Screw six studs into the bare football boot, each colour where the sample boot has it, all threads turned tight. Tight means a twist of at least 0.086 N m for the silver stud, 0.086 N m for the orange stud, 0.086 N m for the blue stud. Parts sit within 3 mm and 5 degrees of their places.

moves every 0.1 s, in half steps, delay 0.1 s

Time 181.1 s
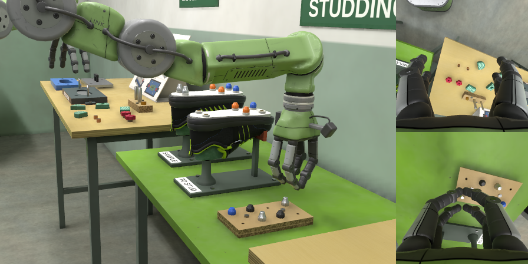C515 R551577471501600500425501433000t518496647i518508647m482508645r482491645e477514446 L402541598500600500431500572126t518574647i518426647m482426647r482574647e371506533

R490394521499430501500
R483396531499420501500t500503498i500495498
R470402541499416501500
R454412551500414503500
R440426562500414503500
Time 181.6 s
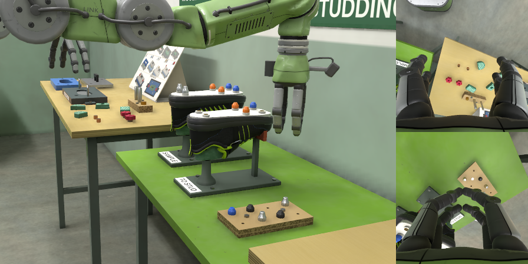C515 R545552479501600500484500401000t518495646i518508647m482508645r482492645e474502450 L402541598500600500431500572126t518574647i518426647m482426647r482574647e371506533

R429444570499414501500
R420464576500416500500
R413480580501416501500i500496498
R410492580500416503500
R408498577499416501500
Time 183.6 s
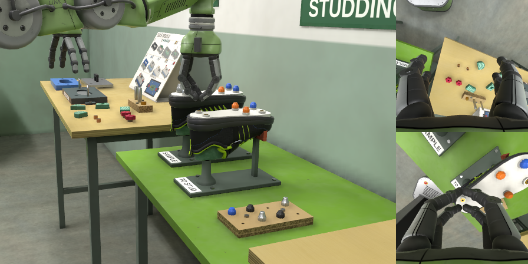C515 R503547517500600500598500481000t518494646i518508646m482508645r482492645e452497461 L402541598500600500431500572126t518574647i518426647m482426647r482574647e371506533

R516500485500506500500t500484500i500514500m500512501r500489501
R534500469500514500500t500487500i500513500
R554502452500522500500m500507500r500493500
R572506437500528500500t500499500i500502500
R584510428500530500500
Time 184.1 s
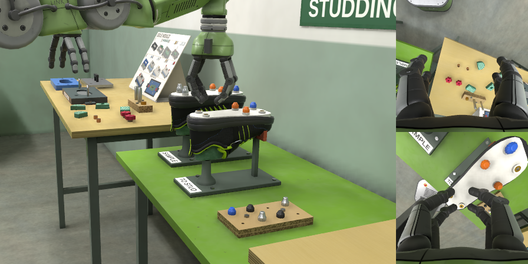C515 R513548509499600500595500467026t518479647i518521647m482519646r482481646e456497458 L402541598500600500431500572126t518574647i518426647m482426647r482574647e371506533

R590514423501530499500
R590520423500530497500
R588530424499532499500t500501500i500499500
R585540427499532499500
R578552431501530499500
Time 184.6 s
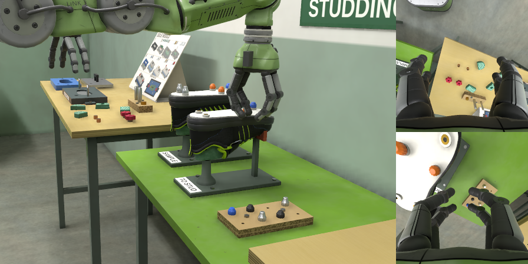C515 R536554490499600500582501443024t518480646i518520647m482519646r482481646e469499453 L402541598500600500431500572126t518574647i518426647m482426647r482574647e371506533

R572566437500530497500
R561580445500532497500
R547594456500532497500
R531600469500530497500
R517596483500530497500
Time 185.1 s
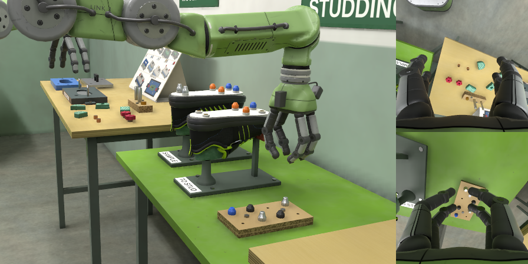C515 R551576477499600500563501422023t518481646i518520647m482520646r482480646e479505450 L402541598500600500431500572126t518574647i518426647m482426647r482574647e371506533

R507578493500524497500
R500556497500516497500
R497530500500510497500
R496512501
hold
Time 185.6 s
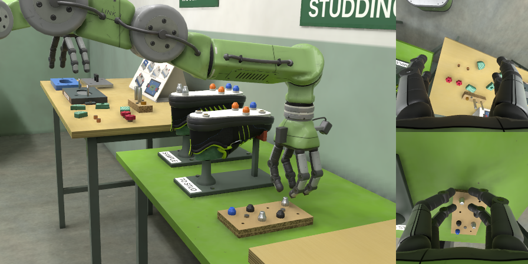C515 R552589476500600500552500414023t518481646i518520647m482520646r482480646e481509450 L402541598500600500431500572126t518574647i518426647m482426647r482574647e371506533

hold
hold
R499498499
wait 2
R497502500
R497506500
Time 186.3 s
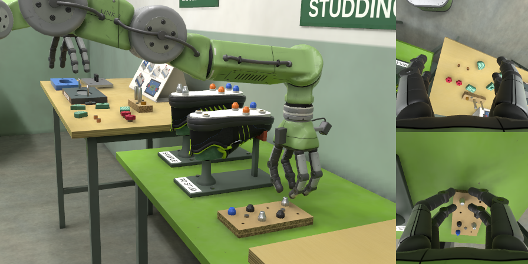C515 R552589476500600500552500414023t518481646i518520647m482520646r482480646e481510450 L402541598500600500431500572126t518574647i518426647m482426647r482574647e371506533

R497510500
R499512499
R499514499
R497514500
R497510500
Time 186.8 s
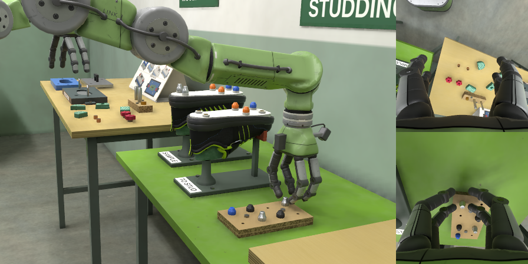C515 R552593476500600500552500414023t518481646i518520647m482520646r482480646e482510450 L402541598500600500431500572126t518574647i518426647m482426647r482574647e371506533

R496508499
hold
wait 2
Rt500505500i500495500m500495500r500504500
hold
Rt500505500i500495500m500495500r500504500
